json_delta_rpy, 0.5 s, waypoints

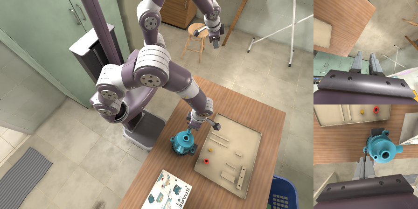R 419 -33 288, 0 0 -100, 12 -99 0, 5. L 328 429 420, 32 30 -90, -38 91 16, 24. Base. Camera 395 -318 1004, -25 37 -89, 86 51 -3

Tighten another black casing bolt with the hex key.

{"right": {"position": {"x": 1.1, "y": -0.2, "z": -10.6}, "rotation": {"roll": 0.0, "pitch": 0.0, "yaw": -0.1}, "grip": 0.00}, "left": {"position": {"x": 0.3, "y": 0.1, "z": -0.1}}, "base": {"forward": 0.1, "left": 0.1, "turn_left": 0.0}}
